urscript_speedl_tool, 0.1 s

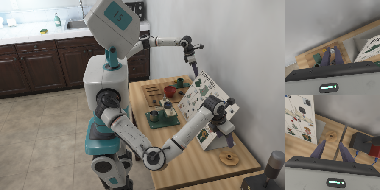R 354 743 725, 38 91 18, 42 0 -91, 60. L 354 748 1347, 37 93 -2, -6 0 -100, 16. Base. Camera 924, -2 56 83, 100 3 0

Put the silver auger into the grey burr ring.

speedl(in_tool([0.000, 0.000, 0.000, 0.00, 0.00, 0.00]), a=5) # right
rq_move(135) # right
speedl(in_tool([0.068, 0.030, -0.229, 0.00, 0.00, 0.00]), a=5) # left
rq_move(255) # left
set_base([0.000, 0.000, 0.00])
